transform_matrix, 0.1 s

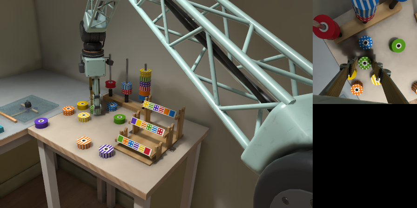R 908 -506 29, 0 0 -100, -83 56 0, 60. Base. Camera 100 252 596, 48 -76 -44, -83 -56 7
matrix: -0.564 -0.826 -0.002 0.908 -0.826 0.564 0.002 -0.506 0.000 0.003 -1.000 0.029; gripper: 0.060
base: 0.000 0.000 0.000

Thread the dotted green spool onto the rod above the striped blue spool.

matrix: -0.564 -0.826 -0.002 0.908 -0.826 0.564 0.002 -0.506 0.000 0.002 -1.000 0.030; gripper: 0.047
